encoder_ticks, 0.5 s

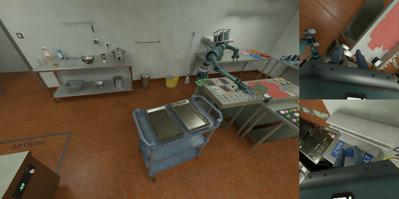R joints 72 57 -88 55 -56 23 87, 679 -471 980, 79 19 -58, -58 49 -64, 27. L joints 60 85 -54 138 79 -80 -48, 367 296 1073, 36 -7 -93, 91 -18 37, 42. Torso joints 469. Base. Camera 424 -2271 1882, -46 61 -64, 78 62 3
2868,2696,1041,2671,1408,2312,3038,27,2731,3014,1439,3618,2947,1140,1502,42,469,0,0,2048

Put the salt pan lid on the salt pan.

2835,2808,1145,2831,1453,2321,2806,0,2731,3014,1439,3619,2947,1140,1501,42,469,0,0,2048
